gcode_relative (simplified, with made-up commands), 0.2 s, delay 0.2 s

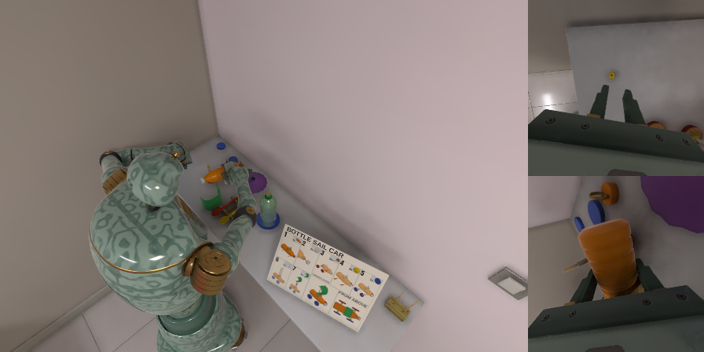R 543 250 64, 20 75 -63, -23 -59 -78, 64. L 403 438 72, 14 33 -94, 92 -40 0, 26. Base. Camera -78 -582 1230, 48 43 -76, 67 -75 0

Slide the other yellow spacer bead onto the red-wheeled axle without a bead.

T1 G91 G1 X0.0 Y0.0 Z0.0 A0.0 B0.0 C0.0 S61.7
T2 G91 G1 X-0.7 Y2.8 Z-2.6 A0.0 B0.0 C1.4 S26.5
